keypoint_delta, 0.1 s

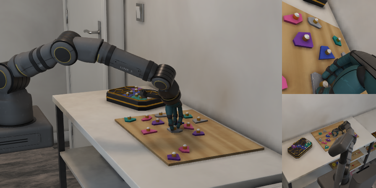R 106 487 1501, 0 100 0, 47 0 88, 17, tips 12 24 104, 18 54 105, 3 54 105. Base. Camera 513, 0 24 97, 100 1 0

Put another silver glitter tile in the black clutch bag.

R500500500504501508496501492t500504500i500494500m500496500 B500500500
